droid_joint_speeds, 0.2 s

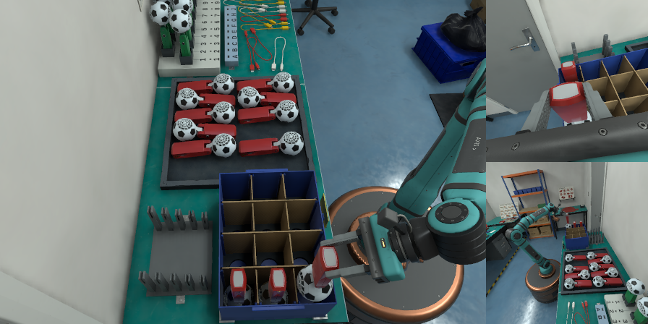R joints -58 -22 107 -50 64 -116, 439 321 346, 84 6 -53, 7 -100 0, 48. Base. Camera 596 547 1014, 2 -55 -83, -100 -4 0

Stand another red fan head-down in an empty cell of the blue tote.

[-0.01, -0.04, 0.44, -0.17, -0.24, 0.36, 0.65, 0.000, 0.000, 0.00]
